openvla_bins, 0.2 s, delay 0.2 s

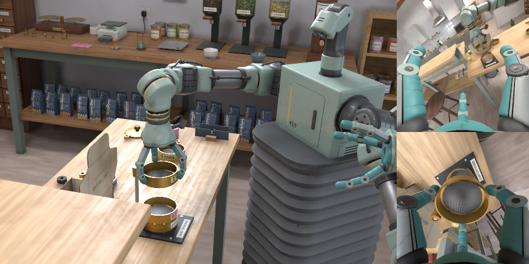R -104 108 1297, 0 92 40, 28 38 -88, 93, tips 0 -56 147, 48 27 147, -47 26 146. L 322 37 1077, -98 -4 18, 18 -35 92, 142, tips 0 82 147, 71 -41 147, -71 -41 147. Base. Camera 801, 4 -91 -40

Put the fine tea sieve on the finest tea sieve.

127 148 137 128 128 128 140 128 128 128 128 128 128 128 128 128 128 128 128 128 128 128 255 128 128 128 128 128 128 128 128 128 128 128 128
